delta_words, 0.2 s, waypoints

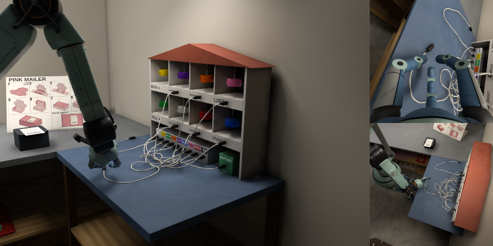R -268 403 1048, -14 64 75, 78 -39 48, 22, tips 0 -19 147, 17 9 147, -17 10 146. Base. Camera 454, 0 24 97, 100 -1 0

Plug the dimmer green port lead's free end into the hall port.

R left 16 down 12 away 40 close 1t500500500i500500500m500500500 B500500500
